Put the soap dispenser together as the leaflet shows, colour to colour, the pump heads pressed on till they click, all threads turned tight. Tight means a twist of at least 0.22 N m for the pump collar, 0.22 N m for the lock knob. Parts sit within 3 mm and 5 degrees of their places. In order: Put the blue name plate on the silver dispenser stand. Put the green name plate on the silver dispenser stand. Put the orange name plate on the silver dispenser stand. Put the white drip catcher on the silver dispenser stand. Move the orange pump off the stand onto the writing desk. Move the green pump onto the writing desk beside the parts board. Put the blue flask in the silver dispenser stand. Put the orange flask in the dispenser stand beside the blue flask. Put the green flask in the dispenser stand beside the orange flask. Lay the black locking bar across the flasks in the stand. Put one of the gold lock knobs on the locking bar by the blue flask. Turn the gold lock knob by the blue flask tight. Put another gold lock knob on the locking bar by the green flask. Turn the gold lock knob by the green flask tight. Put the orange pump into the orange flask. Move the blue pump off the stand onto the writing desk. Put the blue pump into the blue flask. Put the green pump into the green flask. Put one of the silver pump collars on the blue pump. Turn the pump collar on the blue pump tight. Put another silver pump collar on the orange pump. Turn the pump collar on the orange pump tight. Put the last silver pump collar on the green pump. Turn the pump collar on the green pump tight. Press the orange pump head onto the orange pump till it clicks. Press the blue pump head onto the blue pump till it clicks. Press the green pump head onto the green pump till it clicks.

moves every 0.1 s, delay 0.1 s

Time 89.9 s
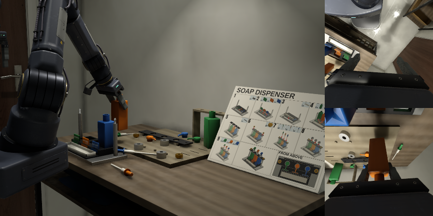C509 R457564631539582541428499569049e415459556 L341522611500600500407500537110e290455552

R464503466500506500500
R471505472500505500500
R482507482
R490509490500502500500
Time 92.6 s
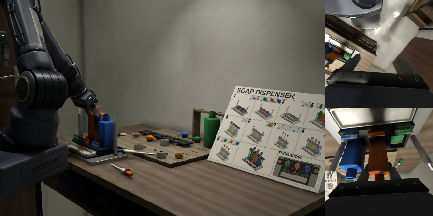C509 R439574614544582537436500577049e388464552 L341522611500600500407500537110e290455552

R500504499
R500504498
R500505498
R501504499
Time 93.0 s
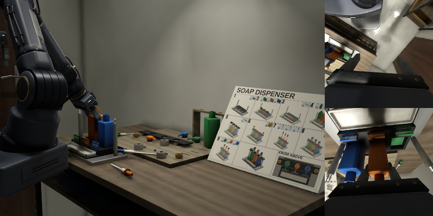C509 R439576614544582537436500577049e387465554 L341522611500600500407500537110e290455552

R501504499
R500504499
R500503498
hold
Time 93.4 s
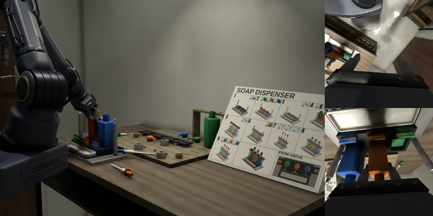C509 R439578614544582537436500577049e386467555 L341522611500600500407500537110e290455552

R500500499
hold
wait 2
R501499499501500499510
R501499499501500499509
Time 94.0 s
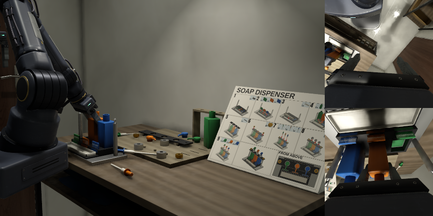C509 R439579614544582537436500577049e385467556 L341522611500600500407500537110e290455552

R500499498500500500500
hold
hold
hold
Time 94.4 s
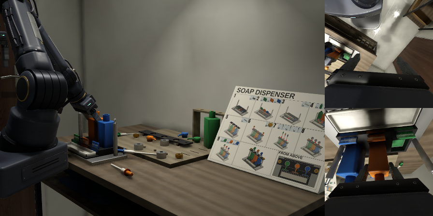C509 R439579614544582537436500577058e385468556 L341522611500600500407500537110e290455552

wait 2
R501496499
R501492499
R500485499
R500478499
R502469499
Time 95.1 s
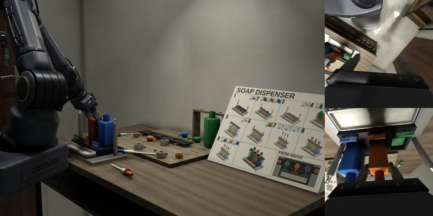C509 R439576614544582537436500577058e386465553 L341522611500600500407500537110e290455552

R505465499
R515465499500502499500
R526470498500504499500e528485484
R541479498501505498500e528491495
